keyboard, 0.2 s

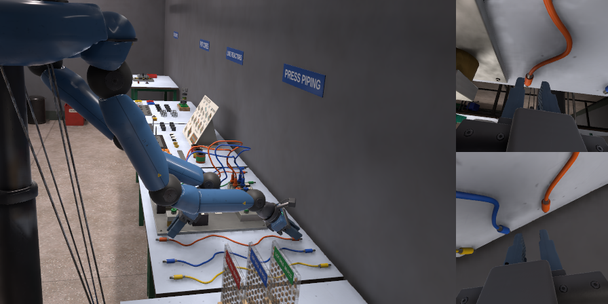R 289 701 1381, 74 62 27, -13 -26 96, 24. L -150 718 1364, -55 83 -8, 13 0 -99, 24. Base. Camera 1559, 2 29 96, 100 -7 0

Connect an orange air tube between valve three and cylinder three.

L> a12 f11 w1
